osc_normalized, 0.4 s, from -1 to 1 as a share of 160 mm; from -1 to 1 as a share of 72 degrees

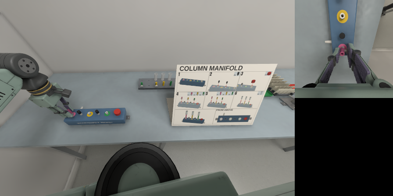R 549 316 85, 0 1 -100, -99 14 0, 22. Base. Head -10 50. Camera 230 -14 485, 64 -11 -76, -18 -98 0

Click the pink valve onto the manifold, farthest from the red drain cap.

[0.000, 0.005, 0.061, 0.005, -0.005, 0.000, 0.81, 0.000, 0.000, 0.000, 0.000, 0.000]
